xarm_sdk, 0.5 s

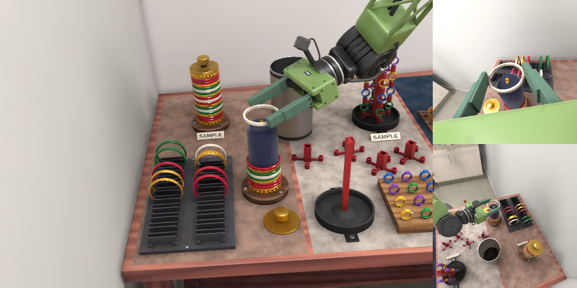R 926 -43 1045, 46 84 -28, 88 -48 0, 68. Base. Camera 464 584 1515, 56 -60 -57, -77 -63 -10
arm.set_servo_cartesian([925.9, -43.4, 1044.6, 179.3, -73.8, 62.1])
arm.set_gripper_position(559)
base.move(0.0, 0.0, 0.0)

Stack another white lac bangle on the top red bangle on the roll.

arm.set_servo_cartesian([926.1, -42.1, 972.1, 179.5, -73.8, 62.0])
arm.set_gripper_position(528)
base.move(0.1, 0.2, 0.0)
